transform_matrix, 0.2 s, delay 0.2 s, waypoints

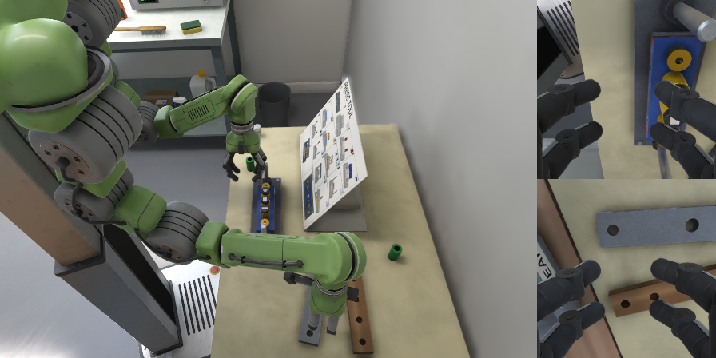R 386 -421 149, 0 0 -100, 58 82 0, 37, tips 18 -27 147, 18 26 147, -18 26 147, -18 -26 146. L 338 21 149, -9 -17 -98, 92 -39 -2, 39, tips 19 28 147, 18 -27 146, -18 -27 146, -18 28 147. Base. Camera 219 -643 927, 17 61 -77, 94 -33 -5
right matrix: -0.818 0.575 0.000 0.386 0.575 0.818 0.000 -0.421 0.000 0.001 -1.000 0.149; gripper: 0.037; thumb: 0.018 -0.027 0.147; index: 0.018 0.026 0.147; middle: -0.018 0.026 0.147; ring: -0.018 -0.026 0.146
left matrix: 0.382 0.919 -0.095 0.338 0.903 -0.394 -0.174 0.021 -0.197 -0.019 -0.980 0.149; gripper: 0.039; thumb: 0.019 0.028 0.147; index: 0.018 -0.027 0.146; middle: -0.018 -0.027 0.146; ring: -0.018 0.028 0.147
base: 0.000 0.000 0.000

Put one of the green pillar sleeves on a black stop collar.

right matrix: -0.818 0.575 0.000 0.386 0.575 0.818 -0.001 -0.422 -0.001 -0.001 -1.000 0.149; thumb: 0.018 -0.026 0.147; index: 0.018 0.027 0.147
left matrix: 0.466 0.877 -0.119 0.349 0.857 -0.480 -0.185 0.080 -0.220 -0.016 -0.975 0.140; thumb: 0.019 0.028 0.146; index: 0.018 -0.028 0.146; ring: -0.018 0.027 0.146
base: 0.001 0.000 0.000
